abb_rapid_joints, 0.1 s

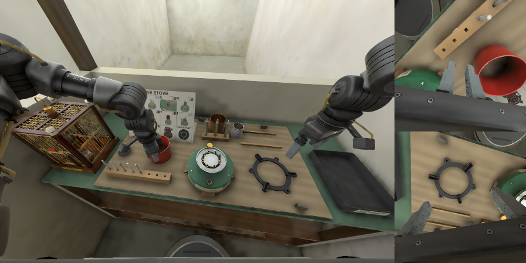R joints 137 53 -124 130 -77 23 141, 400 -360 293, 1 0 -100, -34 94 0, 110. L joints 112 24 -121 119 -62 8 120, 458 182 168, 0 -1 -100, 87 48 -1, 20. Torso joints 752. Base. Head 0 45. Camera 132 0 650, 70 0 -71, 0 -100 0
T_ROB_R: MoveAbsJ [137.1,53.5,-123.9,130.3,-77.4,23.4,141.3], vmax, fine, tool0;
T_ROB_R: g_MoveTo 110.0;
T_ROB_L: MoveAbsJ [112.0,24.1,-120.6,118.8,-61.8,7.9,120.2], vmax, fine, tool0;
T_ROB_L: g_MoveTo 19.6;
Set_torso [752.3];
Set_base [0.0,0.0,0.0];
Set_head [-0.1,45.2];

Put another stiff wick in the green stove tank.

T_ROB_R: MoveAbsJ [137.1,53.5,-123.9,130.2,-77.4,23.3,141.1], vmax, fine, tool0;
T_ROB_L: MoveAbsJ [113.6,32.5,-124.0,122.8,-62.0,6.0,114.8], vmax, fine, tool0;
